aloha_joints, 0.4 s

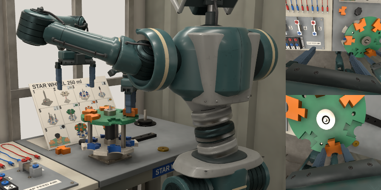R joints 91 1 -92 94 -90 88 50, 369 82 206, 1 -1 -100, 68 -73 1, 47. L joints 134 66 -122 118 -72 90 -133, 378 300 311, 0 0 -100, 1 -100 0, 110. Torso joints 488. Base. Camera -879 831 527, 83 -53 -18, -54 -84 1
[2.331, 1.151, -2.134, 2.054, -1.249, 1.574, -2.315, 1.00, 1.580, 0.024, -1.609, 1.642, -1.577, 1.540, 0.864, 0.42, 0.488, 0.000, 0.000, 0.000]

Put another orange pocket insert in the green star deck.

[2.331, 1.151, -2.134, 2.054, -1.249, 1.574, -2.315, 1.00, 1.602, -0.028, -1.648, 1.632, -1.608, 1.573, 0.906, 0.33, 0.488, 0.000, 0.000, 0.000]
